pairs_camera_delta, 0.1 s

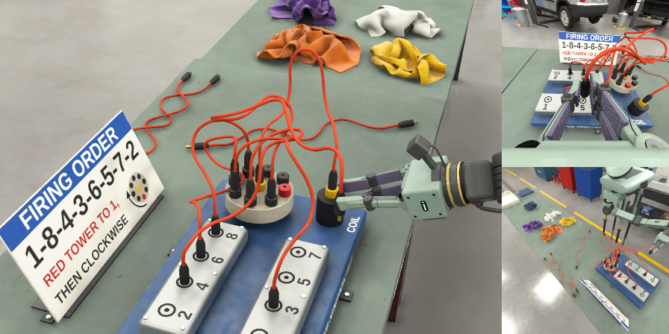R 152 46 1057, -86 14 50, 34 -58 74, 14. Base. Camera 911, 0 -82 -57

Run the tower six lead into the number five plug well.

position x=+1 y=+6 z=+4 grip=-14 | base forward=+0 left=+0 turn_left=+0.0
